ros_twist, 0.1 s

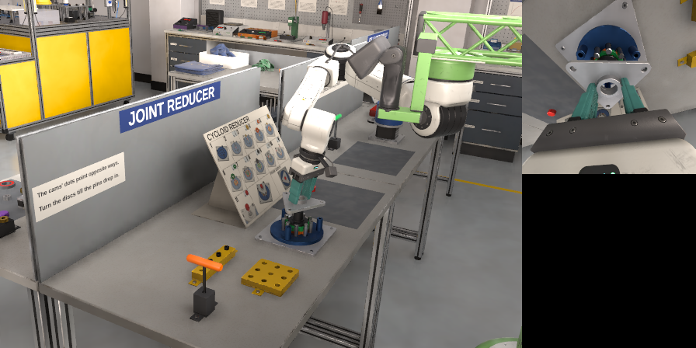R 659 78 974, 19 -10 -98, 46 89 0, 43. Base. Camera 363 1418 1570, 27 -89 -36, -95 -31 4

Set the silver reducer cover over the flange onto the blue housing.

twist: {linear: {x: 0.002, y: 0.005, z: -0.060}, angular: {x: 0.00, y: 0.00, z: 0.00}}
gripper: {position: 0.033}
cmd_vel: {linear: {x: 0.000, y: 0.000}, angular: {z: 0.00}}
